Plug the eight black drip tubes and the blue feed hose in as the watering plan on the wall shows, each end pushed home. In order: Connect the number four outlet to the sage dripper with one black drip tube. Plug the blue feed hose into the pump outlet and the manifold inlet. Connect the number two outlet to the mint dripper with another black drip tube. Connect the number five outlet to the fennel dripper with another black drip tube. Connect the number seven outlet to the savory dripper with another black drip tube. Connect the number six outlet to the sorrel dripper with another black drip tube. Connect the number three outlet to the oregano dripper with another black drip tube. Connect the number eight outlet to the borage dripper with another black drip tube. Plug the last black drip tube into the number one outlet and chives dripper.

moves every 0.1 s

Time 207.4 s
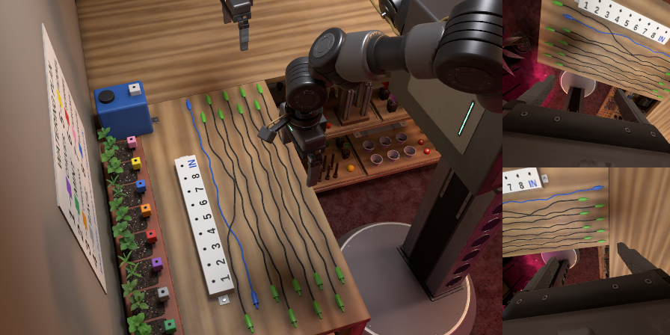C553 R485728530500600500461500592110e529636568 L521719417500600500461500592110e574618387

hold
hold
R500500502
R499500505499501501500
R499500508498502501500
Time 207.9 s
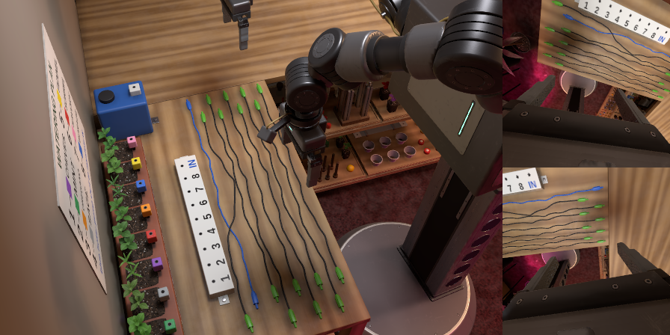C553 R484728531500600499462500592110e530636569 L521719417500600500461500592110e574618387

R499500512497503501500
R499501515497504502500
R498502517496505503500e513509518
R499505519495505502500e514512520
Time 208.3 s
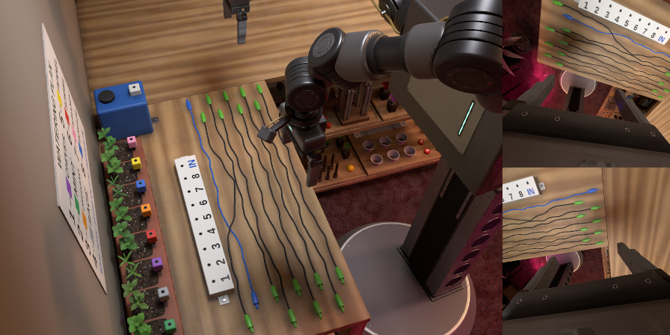C553 R483728537497600494467505594110e534640576 L521719417500600500461500592110e574618387

R499507521494506502500e515517523
R500510521494506502500e516521525
R500513520493505502500e516525525
R501517519492505502500e516530526
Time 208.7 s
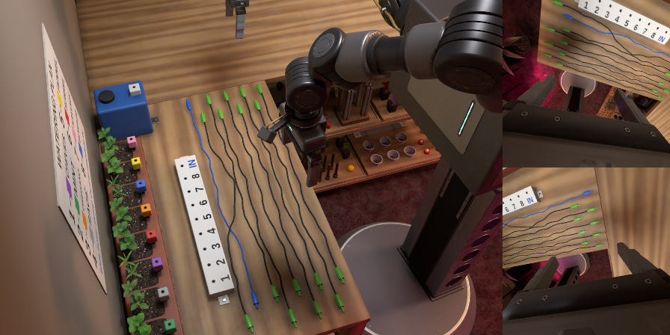C553 R483732545494599486474512596110e540648586 L521719417500600500461500592110e574618387

R501521515491505502500e515535525
R501526511490504502500
R500530505489503501500
R499533497489501500500e504547516
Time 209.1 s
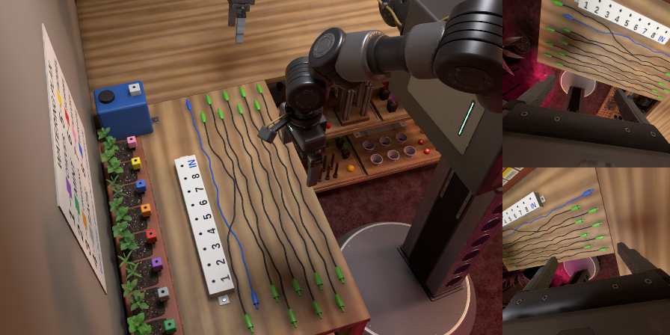C553 R483744550491595470479528594110e545664595 L521719417500600500461500592110e574618387

R498536489489500500500e499551511
R496538480489498500500e495554507
R494539470489496501500e489554500
R493537460490493501500e483554494
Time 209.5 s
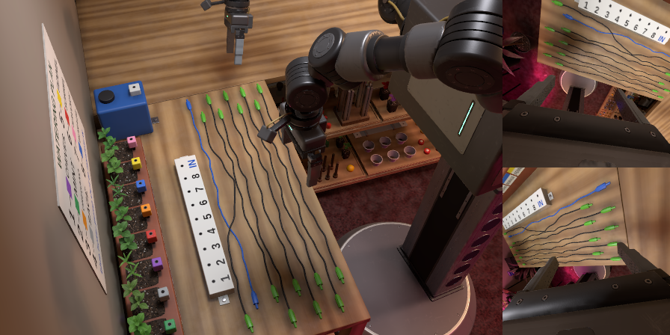C553 R482760540493589455476543587110e543686598 L521719417500600500461500592110e574618387

R492534450490491501500e477551487
R490531441491489501500e470548479
R489525434492486502500e465542472
R489519427493484503500e460536465
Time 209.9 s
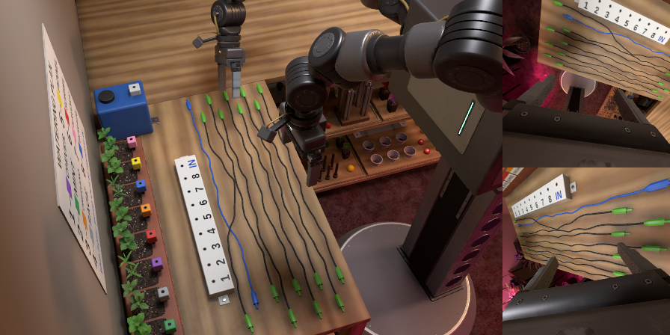C553 R478772516501582443460553575110e531706590 L521719417500600500461500592110e574618387

R490513422495482505500e457528459
R490506420497480506500e455518453
R492500421499479508500e453508448
R493495423501478510500e454499444
